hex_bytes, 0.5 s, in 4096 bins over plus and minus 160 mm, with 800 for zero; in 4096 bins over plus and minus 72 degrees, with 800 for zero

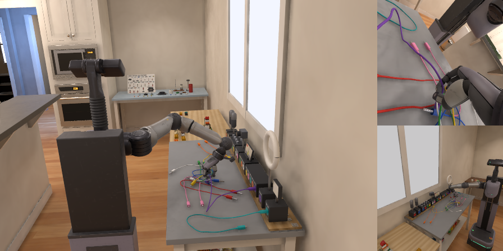R 81 721 1404, 0 100 0, -96 0 -29, 0, tips 14 35 90, 16 42 91, 5 38 53, -8 36 47. Base. Camera 1582, -1 29 96, 100 4 0

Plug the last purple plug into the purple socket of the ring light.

7BC80864A800800800FFF800800800800800800800800800800800800800800800
